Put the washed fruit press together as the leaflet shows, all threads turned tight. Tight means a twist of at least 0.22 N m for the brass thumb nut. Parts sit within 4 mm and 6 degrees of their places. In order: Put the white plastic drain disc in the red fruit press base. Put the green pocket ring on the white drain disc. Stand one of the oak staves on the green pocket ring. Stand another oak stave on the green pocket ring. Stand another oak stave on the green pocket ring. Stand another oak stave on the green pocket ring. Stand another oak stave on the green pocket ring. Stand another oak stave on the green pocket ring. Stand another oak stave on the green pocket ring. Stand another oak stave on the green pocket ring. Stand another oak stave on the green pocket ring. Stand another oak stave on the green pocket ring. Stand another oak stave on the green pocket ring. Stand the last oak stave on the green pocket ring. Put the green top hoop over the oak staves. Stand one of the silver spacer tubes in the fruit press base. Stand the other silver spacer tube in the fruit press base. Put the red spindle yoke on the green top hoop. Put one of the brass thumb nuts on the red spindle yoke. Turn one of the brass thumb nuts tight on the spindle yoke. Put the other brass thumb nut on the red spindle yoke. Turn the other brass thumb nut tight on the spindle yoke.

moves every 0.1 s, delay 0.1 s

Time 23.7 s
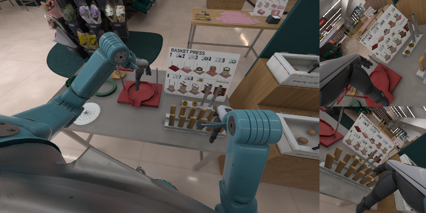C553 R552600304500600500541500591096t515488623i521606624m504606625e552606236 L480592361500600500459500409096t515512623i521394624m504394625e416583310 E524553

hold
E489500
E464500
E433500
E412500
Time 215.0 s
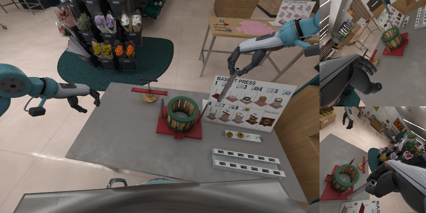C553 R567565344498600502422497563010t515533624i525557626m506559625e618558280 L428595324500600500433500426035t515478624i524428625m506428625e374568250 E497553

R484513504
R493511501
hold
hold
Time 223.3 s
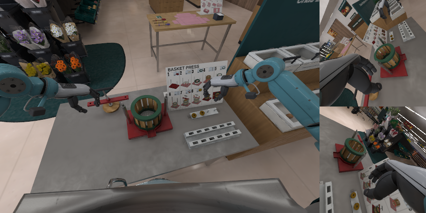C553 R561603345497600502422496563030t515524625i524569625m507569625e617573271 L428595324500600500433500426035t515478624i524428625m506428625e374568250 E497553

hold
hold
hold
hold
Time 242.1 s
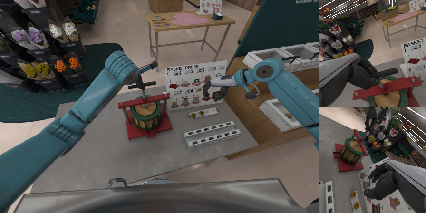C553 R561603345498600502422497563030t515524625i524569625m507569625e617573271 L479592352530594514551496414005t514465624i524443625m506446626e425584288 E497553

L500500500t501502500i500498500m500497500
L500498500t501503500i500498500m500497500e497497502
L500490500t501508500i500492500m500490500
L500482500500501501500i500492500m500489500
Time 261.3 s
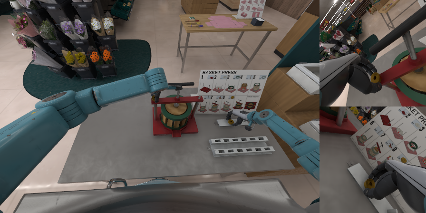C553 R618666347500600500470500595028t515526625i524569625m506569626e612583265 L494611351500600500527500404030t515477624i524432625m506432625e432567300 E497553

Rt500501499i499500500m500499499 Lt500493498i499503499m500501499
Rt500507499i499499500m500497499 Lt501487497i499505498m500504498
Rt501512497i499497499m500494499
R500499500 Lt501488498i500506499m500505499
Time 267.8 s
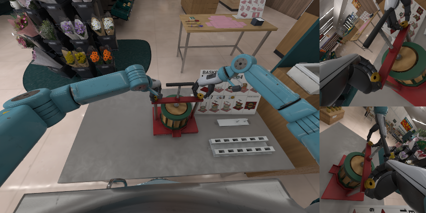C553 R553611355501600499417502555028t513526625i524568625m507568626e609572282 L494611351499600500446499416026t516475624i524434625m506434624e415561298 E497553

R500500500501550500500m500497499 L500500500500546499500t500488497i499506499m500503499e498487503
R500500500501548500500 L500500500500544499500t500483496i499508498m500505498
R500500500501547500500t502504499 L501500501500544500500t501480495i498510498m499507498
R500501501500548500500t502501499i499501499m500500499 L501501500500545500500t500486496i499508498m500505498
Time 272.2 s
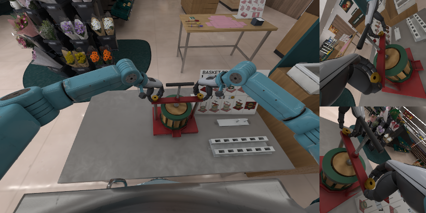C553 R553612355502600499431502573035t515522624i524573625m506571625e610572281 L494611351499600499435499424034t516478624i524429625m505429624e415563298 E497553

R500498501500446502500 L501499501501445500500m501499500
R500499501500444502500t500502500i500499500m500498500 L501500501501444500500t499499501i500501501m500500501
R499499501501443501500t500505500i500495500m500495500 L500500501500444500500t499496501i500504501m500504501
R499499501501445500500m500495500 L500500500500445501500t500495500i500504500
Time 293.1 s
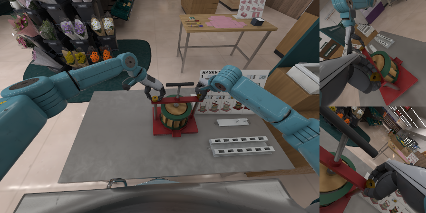C553 R552612355499600499519501598026t516526624i524567625m506567625e602578283 L493612351499600501401499512026t516473624i524433625m506432625e425557303 E497553

R498501500500532499500t499499500i499501500m500501500 L500500501500532500500i500499500m500499500
R499501500500502499500t500498500i500502500m500501500 L500500501500501500500t500502500i500498500m500498500e503497502
R500500499500474499500t500497500i500503500m500501500 L500500500500473500500t499502500i500498500m500498500e465501496
R501499499500460500500t500497500m500502500 L499500499500460500500t499502500i500498500m500497500
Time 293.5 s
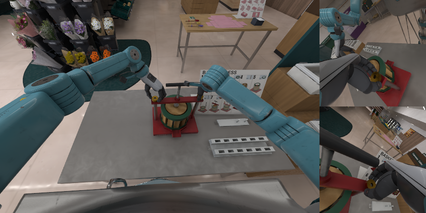C553 R552612355500600499527501596030t515524624i523569625m506569625e600579284 L493612351499600501402499520031t517475624i524429625m506430625e428556303 E497553

R500500500500457500500i500501500 L500500499500457500500
R501500500500457501500 L501500500500456499500t500501500i500499500
R501500500500457501500t500499500i500501500 L501500499500458498500t500501500e477496494
R500499501501458501500 L500499499500459499500t500502500e486504494
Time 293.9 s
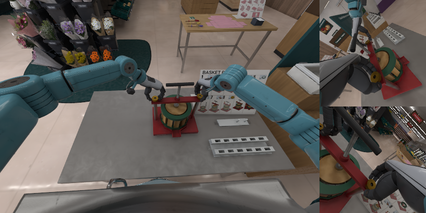C553 R552612354501600499466501594034t515522624i523570625m506571625e610573280 L493612351499600501409499459034t516477624i524428625m506428625e415554300 E497553

R500499501501457501500m500501500 L500500499500457499500t499502500
R500499501500456501500i501501500 L500500501500455499500
R501499501500455500500 L501500501500454499500
R500500500500451500500 L501499501500451500500
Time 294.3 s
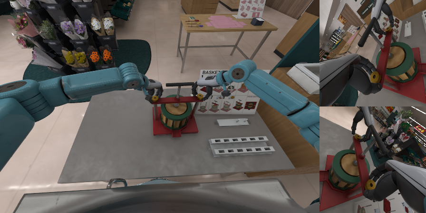C553 R552612355501600499417501555035t515521624i524572625m506572625e610569283 L493612351500600499451499413036t515478624i524428625m506428625e415558299 E497553

R500500500500447500500 L500499501500447500500
R500500500500445501500 L500500501501445500500e541509507
R499499500500445501500t500504500i500498500m500497500 L500500501500445501500t500498500i500502500m500502500
R499499500500446500500t500505500i500496500m500496500 L500500501500446501500t500496500i500504500m500504500
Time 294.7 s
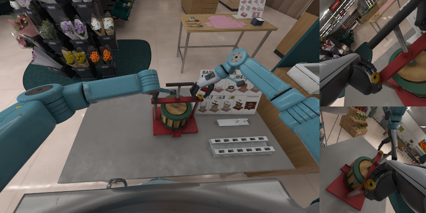C553 R552612355500600500402500481035t515522624i524571625m506572625e597566296 L493612351501600500526500403035t515478624i524428625m506428625e430562301 E497553

R499500500501451499500m500496500 L500500499500451501500t500499500
R499499500500469499500t500501500i500501500m500501500 L500501499500469501500t500501500i500504500m500504500
Rt500509498i499499500m500498499 L500500499t500494499i499501500m500501500
Rt501519495i499494499m500494498 Lt501481495i499507498m500507497
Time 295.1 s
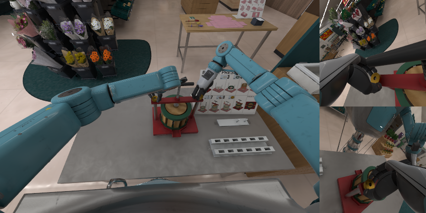C553 R552612355500600500421500439032t516523625i524570625m506569625e583560305 L493612351500600500567500425030t515477624i524432625m506432625e444564301 E497553

Rt502529491i498488497m500488496 Lt503470490i498512496m499512495
Rt502529490i499489497m500490496 Lt503472490i498514496m499513495
R498500499t501523493i499492498m500492498 L499500500t503473491
Rt501520494i499493498m500493498
R498500499501502500500t500519495i499494499 L499500500500502500500t502475492m500511496
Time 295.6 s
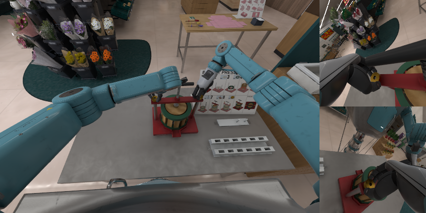C553 R553612355500600500421500439025t516526624i524566625m506566624e583560305 L493612351500600500566500425025t515473623i523433625m506434624e444564301 E497553

R498500499501508499500t500517496i499495499m500495499 L500500500500508500500t502478493i499511497m500509497e492496502
R498501499500526499500t500514496i500496499m500496499 L500500500500526500500t502481495i499509498m500508498
R498501499500544499500t501512497i500498499m500497499 L499500500500543500500t501484496i499508498m501507498
R498501499500552500500t501510498i500499500m500498500e547516465 L499500500500552500500t501486496i499507498m501506498
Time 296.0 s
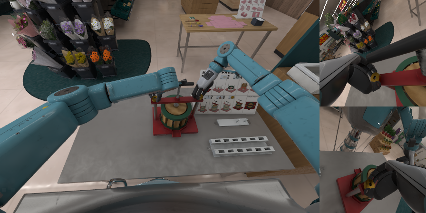C553 R553612355501600500408501461026t515525625i524566625m507566624e593565299 L494612351500600500545500411025t516473624i524433625m505433625e434563302 E497553

R499501499500554500500t501509498m500499500 L499501500499554500500t500488497i499506498m501505498
R499501499500555500500t502510498 L500501500499554500500t500489498i499505499m500504499e458488495
R499501499500554501500 L500501500500553499500t499488497m500505498
R498501499500550501500 L500501499500550499500t499486496i499507498m500506498
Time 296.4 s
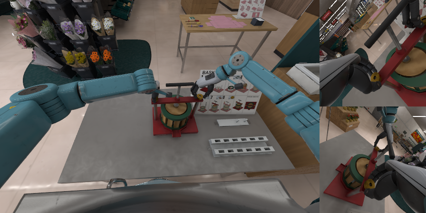C553 R553612355502600500407502536026t514525624i524566625m507567625e609568285 L494612351499600500470499405026t516474624i524433625m506433625e417558300 E497553

R498501499500547501500m499497499e509511481 L499501499499547500500e485483499
R498501500501544501500 L499501500499544500500
R499500500501542500500 L499501501500541499500t501486496i499508498m500508497
R499500500501541500500 L499501501500540499500t501484496i499509498m500509497
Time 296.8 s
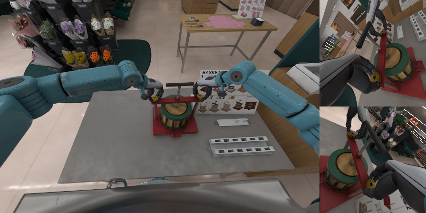C553 R552612355501600499448502586026t515526624i524567625m506567625e610572280 L493612351499600500417499444026t515473624i524433625m506432625e414554300 E497553

R499500500501543500500t503509498m500495498 L499501501500542500500
R499500500501545500500t503508498 L500501500499544500500
R499500500501545500500t501504499i500499499m500497499 L500501500499544500500t499493498i499504499m500504499
R499500500501543500500t499499500i500499500m500500501 L500501500500543500500t499500500i499500500m499500500
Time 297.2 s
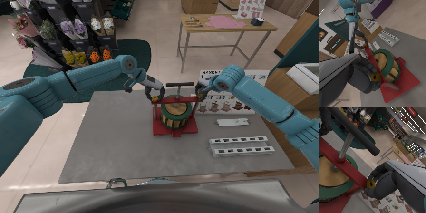C553 R552612355500600499508501600026t516527624i524567625m506568625e602579283 L493612351499600500400499501025t516473624i524433625m506432625e425557303 E497553

R499500500501537500500t499498500i500501500m500501500 L500501500500537500500t500501500i500499500m500499500
R499500500501509500500t499498500i500502500m500502500 L500501500500509500500t500502500i500498500m500498500
R500500500500479500500t500497500i500503500m500502499 L500500500500478501500t500502500i500498500m501498500e471501497
R500499499500463500500t500497500i500503500m500503500 L500499499500462500500m500498500
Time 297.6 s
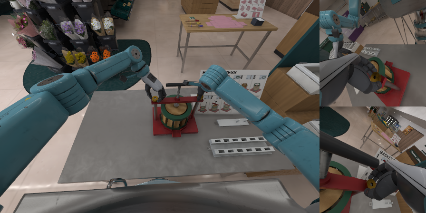C553 R552613354499600499536501593030t515525624i524569625m506570625e599581284 L493612351500600500405500530030t516475624i524430625m506430625e430556303 E497553

R499498499501459500500t500497500m500502500 L500499499500458499500
R500499500501458501500i500502500 L500500500500457499500t499501500
R500500500501457501500 L501500500500457499500t499502500i500499500m500499500
R500499501501458501500 L501500498500458499500e483501494
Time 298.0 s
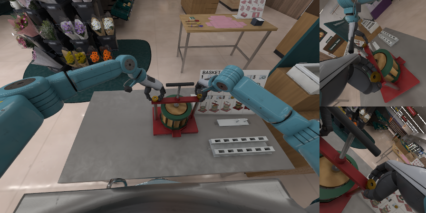C553 R552613354501600498477502597035t515522624i524572625m506572625e609575280 L493612351499600500404499471032t516476624i524429625m506429625e415554300 E497553

R500499501500458501500 L501500499500458499500
R500499501500457501500 L500500500500456500500t500501500
R500499501501455501500 L500500501500455500500
R500499500501452501500 L501499501500452499500
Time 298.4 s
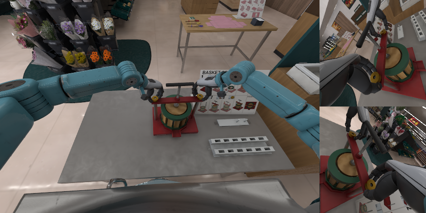C553 R552612355501600499425502566035t515522624i524572625m506572625e610570282 L493613351499600499439499420035t516478624i524428625m506428625e415557299 E497553

R500499500500448500500 L501499501501448500500t500501500
R499500500500446500500 L500500501501446500500
R499500500500445500500t500501500i500499500m501499500 L500500501500445500500t500499500i500501500m500501500
R499500500500445500500t500500501i500496500m501496500 L500500500500445501500t500496500i500505500m500504500e551507504
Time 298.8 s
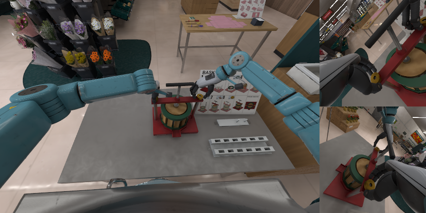C553 R552613355501600500400501497036t515521624i524572625m506572625e598567295 L494612351501600500510500400035t516478624i524428625m506428625e429563301 E497553

R499499500500447500500 L500501499500447501500
R500499499500465500500i500496500m500496500 L500500499500465501500m500504500
R500499499500489499500t501507499i499499500m499499500 L500500499499488501500t500499500i499500500m500499500
R500501499500517498500t501518496i499495499m499495498 L500501499499516501500t501489498i499504499m500504499
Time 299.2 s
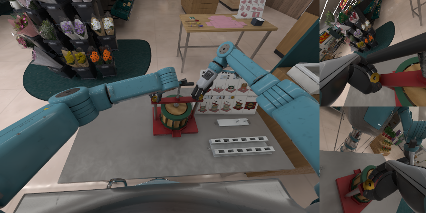C553 R552612354499600500419500441032t515520625i524568625m507568625e585561304 L494612351501600500564500423029t515476624i524432625m506432625e443564301 E497553

R500501500500539499500t502528491i498491497m499491496 L500501500500539501500t502477493i498510497m500509496e462494502
R500500499500551500500i499491497 L499500500500551500500t502473491i499513496m500513495
R499500499500554500500t503521494i499491498m500492498e544514464 L498500500500554500500t501477492i499510497m500511496
R498500499500554500500t504519495 L498500500500554500500i499511497m500512496
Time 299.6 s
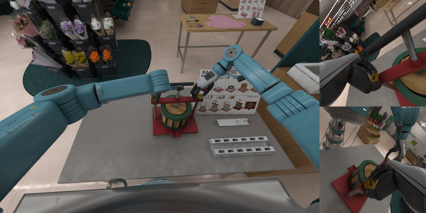C553 R553612355501600500400502492025t513526624i523567624m506567624e601568292 L494612351500600500514500401024t517472624i524435624m506433624e426562301 E497553

R498500499500554500500 L498500500500554500500t499480494i499509498m499511497
R498500499500551501500t504518495i499493498m500493497 L498500501499551500500t498482495i499508498m499510497
R498500499500548501500t504514497i499495499m500495499 L498500501499547500500t497485496i499507498m500508498e482481500
R498500499500545501500t504512497i499496499m500496499 L498500501500544499500t497488497i499505499m500506498
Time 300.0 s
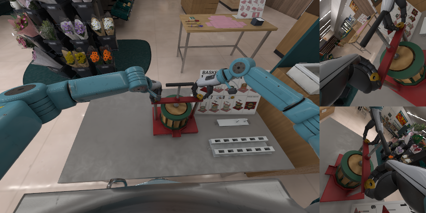C553 R553613355502600499422502562025t513526624i524566625m506566624e611570282 L494612351499600500443499418024t518472624i524435625m506433625e414556299 E497553

R498500499501542501500t504511498 L498500501500542499500t497491498i499503500m500505499
R498500499501541500500t504509498i499497499m500496499 L498500502500540499500t497494499i499502500m500503499
R498500499500542500500 L498500502500541500500t497495499
R498501499500543500500t503509498i500496499m500495498 L499501502500543500500t496496499i500501499m500503499
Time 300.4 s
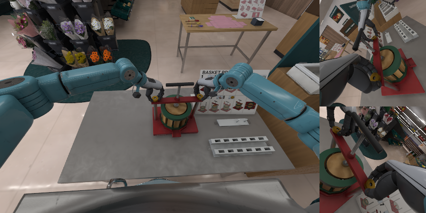C553 R552612355501600499472501596026t514526624i523567625m506567625e609574281 L494612351499600500406499465025t517473624i524434625m506432625e416555301 E497553

R499501500500544500500t501505499i500497499m500496499 L499501502499544500500t498497499m500502499
R499500499500544500500t500501500i500499500m500499500 L499501502499544500500t500499500i500501500m500501500
R499500499500542500500t499499500i500501500m500501500 L500500502500542500500t501501500i499500500m500499500
R498501499501518500500t499498500i500501500m500501500 L500500501500518499500t500501500i499500500m500498500
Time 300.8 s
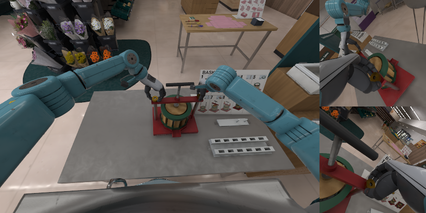C553 R552612355499600499533501594027t515526624i524568625m506569625e597580286 L493612351499600500404499527027t517474624i524432625m506432625e435556304 E497553

R499501499501486499500t500497500i499502500m500501500 L500500500500486500500t500502500i500499500m500498500e480500498
R500500499500466499500t500497500i499503500m500502500 L500500499500466500500t499502500i500498500m500497500
R500499500500460500500t500497500e530483487 L500499499500459500500t500503500i500498500
R500499501500458501500i500501500 L500500500500457500500i500498500
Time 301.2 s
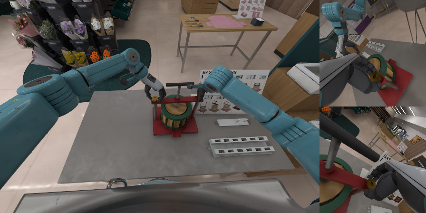C553 R552612354501600499512501599033t514523624i523570625m506571625e605577282 L493612351499600500400499506032t517477624i524430626m506429625e422556302 E497553

R500499500500457501500 L501499500500457499500
R500500500500458501500t501499500i501501500 L501500499500458498500i500498500e480502493
R500499501500458501500 L501499499500458499500t499500500i500499500e489509494
R500499501500457501500e505485506 L500500500500457500500m500499500
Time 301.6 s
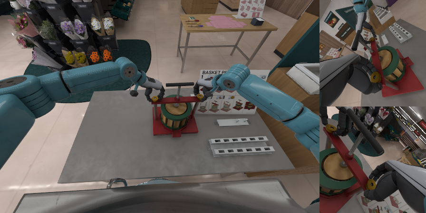C553 R552613354501600499453502588035t515521624i524571625m506572625e612570280 L493612351499600500415499448035t517478624i524428626m506428625e413556299 E497553

R501499501500456501500 L500500501500455499500
R501499501500453501500 L501499501501452499500t499500500
R499500500500449501500 L500500501500449500500
R499499500501447501500 L500500501500447500500
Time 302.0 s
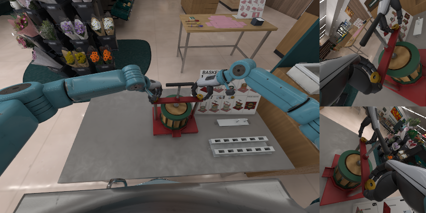C553 R553613355501600499409502540036t515521624i524572625m506572625e607567287 L494612351500600500466500406036t516478624i524428626m506427625e419560300 E497553

R499499500501446500500 L500501501500445500500e544509506
R499500500500445500500t500504500i500496500m500495500 L500500500500445501500t500495500i500506500m500505500
R499500500500445500500 L500500500500445501500
R499499500500457500500t500504500i500496500 L500500499500457501500t500499500
